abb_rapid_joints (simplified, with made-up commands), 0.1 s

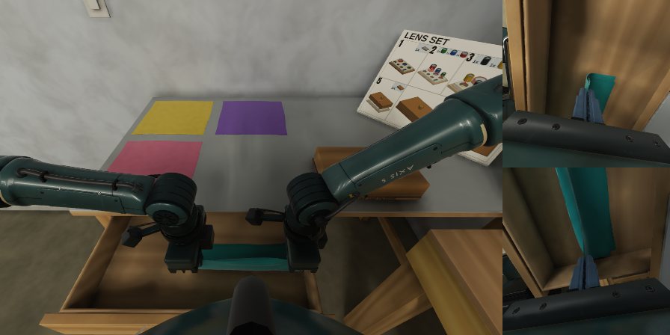R joints 107 23 -128 125 -96 56 9, 321 -88 825, 3 0 -100, 100 0 3, 2. L joints 82 39 -103 128 73 -80 1, 321 115 825, 2 0 -100, 100 0 2, 2. Torso joints 353. Base. Head 0 43. Camera 112 0 1286, 73 0 -68, 0 -100 0
T_ROB_R: MoveAbsJ [107.4,22.9,-127.9,125.3,-96.0,56.0,9.3], v10, fine, tool0;
T_ROB_R: g_MoveTo 2.1;
T_ROB_L: MoveAbsJ [82.4,39.2,-102.6,127.8,73.2,-80.1,0.9], v10, fine, tool0;
T_ROB_L: g_MoveTo 2.3;
Set_torso [352.7];
Set_base [0.0,0.0,0.0];
Set_head [0.0,43.0];

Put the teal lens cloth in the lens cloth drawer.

T_ROB_R: MoveAbsJ [106.5,22.1,-128.8,127.0,-99.8,55.7,13.3], v80, fine, tool0;
T_ROB_R: g_MoveTo 1.1;
T_ROB_L: MoveAbsJ [82.0,39.0,-104.7,129.5,70.3,-79.2,3.4], v100, fine, tool0;
T_ROB_L: g_MoveTo 0.7;
Set_base [-0.1,0.1,0.0];
